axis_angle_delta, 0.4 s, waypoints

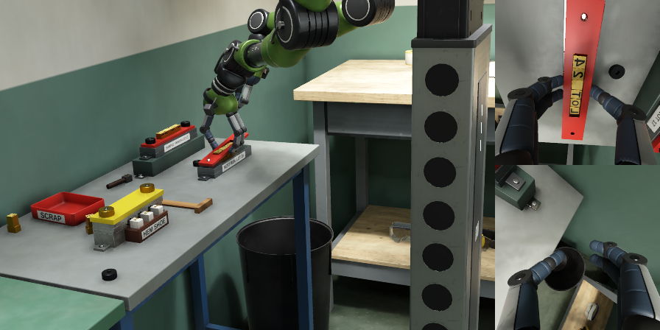R 543 -297 110, 56 -9 -82, 50 -75 43, 37, tips 0 -28 145, 12 27 147, -12 26 146. L 451 -38 52, -1 -2 -100, 100 0 -1, 35, tips 0 26 145, 12 -27 147, -12 -26 147. Base. Camera -350 1433 519, 43 -85 -30, -90 -43 -6

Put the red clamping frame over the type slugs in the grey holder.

right position: 0.0 0.1 0.0; gripper: 3.7; thumb: 0.0 -0.1 0.0; index: 0.0 0.0 0.0; middle: 0.0 0.0 0.0
left position: 0.0 0.0 -1.2; rotation: 0.23 0.97 0.04 0.5; gripper: 2.0; thumb: 0.0 -1.1 -0.3; index: 0.0 1.0 -0.3; middle: 0.0 1.0 -0.3
base: 0.0 0.0 0.0
